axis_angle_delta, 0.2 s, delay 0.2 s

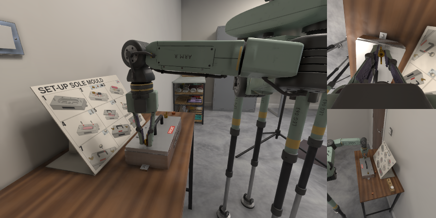R 708 12 890, 0 0 -100, 88 -47 0, 15. Base. Camera 826 409 1109, -40 -87 -29, -90 43 -4

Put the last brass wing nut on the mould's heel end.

position: 0.0 0.0 -0.4; gripper: 0.0
base: 0.0 0.0 0.0
